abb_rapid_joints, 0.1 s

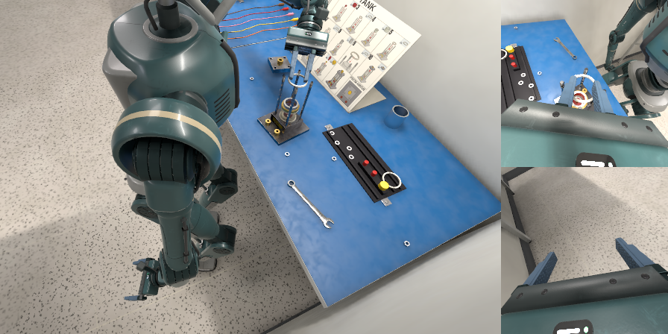R joints 1 24 -114 35 -79 43 -167, -183 -311 478, -82 -1 -57, -1 100 0, 110. L joints 89 73 -82 125 -42 60 -58, 328 128 1098, -14 -81 -57, -98 17 -1, 30. Torso joints 407. Base. Camera 165 -491 1568, 6 55 -84, 100 2 9
T_ROB_R: MoveAbsJ [0.8,23.7,-113.8,35.2,-78.6,43.1,-166.6], vmax, fine, tool0;
T_ROB_R: g_MoveTo 110.0;
T_ROB_L: MoveAbsJ [88.8,73.2,-81.7,125.2,-41.9,60.4,-58.2], vmax, fine, tool0;
T_ROB_L: g_MoveTo 30.2;
Set_torso [407.2];
Set_base [0.0,0.0,0.0];

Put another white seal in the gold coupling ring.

T_ROB_R: MoveAbsJ [0.8,23.7,-113.8,35.1,-78.5,43.1,-166.6], vmax, fine, tool0;
T_ROB_L: MoveAbsJ [84.2,73.6,-85.5,125.6,-44.9,56.5,-63.4], vmax, fine, tool0;
T_ROB_L: g_MoveTo 32.4;
